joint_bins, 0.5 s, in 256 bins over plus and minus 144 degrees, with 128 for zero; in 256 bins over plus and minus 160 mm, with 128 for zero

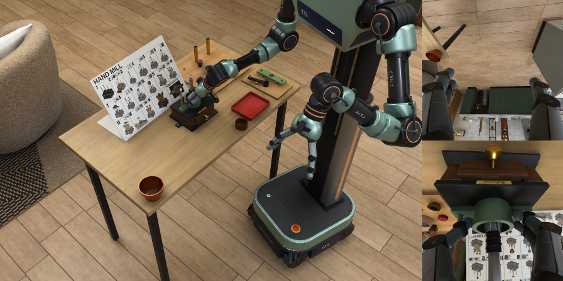R joints -6 1 89 -33 -71 -14, 430 -364 106, 22 -53 -82, 93 38 0, 69, tips 0 -43 145, 12 41 147, -12 44 147. L joints 7 36 133 31 -108 -58, 469 334 410, 44 8 -89, -18 98 0, 126, tips 0 75 145, 12 -74 147, -12 -74 147. Torso joints 920. Base. Camera 1069 952 1382, -33 -60 -73, -87 50 -2

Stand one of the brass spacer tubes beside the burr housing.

125 124 138 125 122 124 95 128 139 128 128 117 128 128 116 128 128 128 128 128 128 128 255 128 128 128 128 128 128 128 128 128 128 128 128 128
